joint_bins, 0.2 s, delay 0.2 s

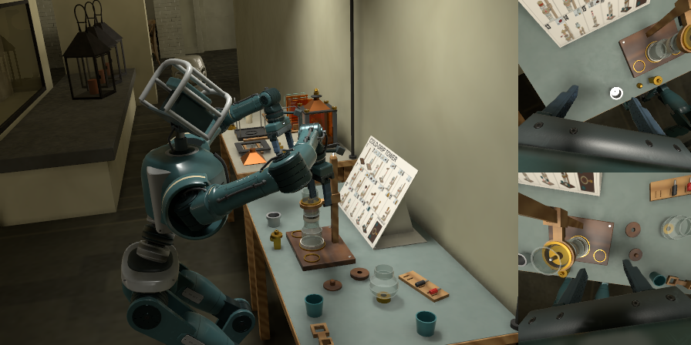R joints 121 34 -101 106 111 -85 48, 428 -100 240, 12 4 -99, 38 -93 0, 64. L joints 106 69 -76 116 105 -99 13, 400 277 269, 20 -15 -97, -61 -79 0, 92. Torso joints 252. Base. Camera 49 -1575 897, 12 93 -35, 99 -16 -7

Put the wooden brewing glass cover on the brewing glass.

117 138 115 126 112 147 109 180 129 128 128 127 129 127 128 213 127 128 128 128
